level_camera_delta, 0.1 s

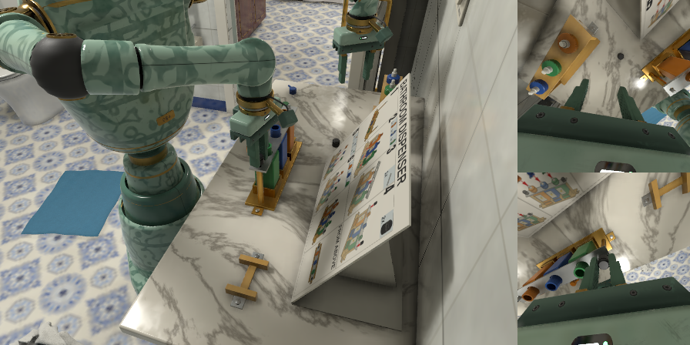R -22 497 610, 0 100 -1, -56 0 -83, 19. L 220 456 871, 1 100 0, -98 1 -19, 53. Base. Camera 638, -3 66 75, 100 4 0

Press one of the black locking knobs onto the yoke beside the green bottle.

R500509500500500500481 L500500500 B500500500
